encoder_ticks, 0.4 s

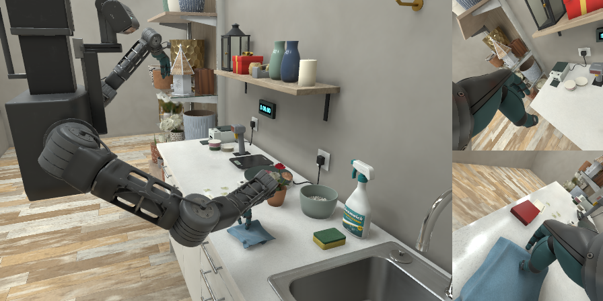R joints 55 26 -65 70 90 -72 -68, 558 -81 928, 1 -5 -100, -17 98 -5, 16, tips 15 25 124, 15 69 125, 6 43 74, -10 41 66. L joints 83 80 -37 86 44 -110 42, 438 679 1412, 4 8 -100, -48 -87 -9, 52, tips 15 -13 124, 21 -80 126, 4 -80 126, -13 -81 121. Torso joints 456. Base. Camera 134 -1006 1571, 34 88 -33, 93 -36 0
2674,2343,1313,2841,3067,1231,1271,16,15,25,124,15,69,125,6,43,74,-10,41,66,2992,2953,1632,3027,2550,802,2522,52,15,-13,124,21,-80,126,4,-80,126,-13,-81,121,456,0,0,2048

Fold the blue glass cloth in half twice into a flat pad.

2669,2340,1312,2834,3065,1236,1265,13,15,29,124,15,65,125,6,43,74,-10,41,66,2992,2953,1632,3027,2549,801,2521,52,15,-13,124,21,-80,126,4,-81,125,-13,-81,121,456,0,0,2048
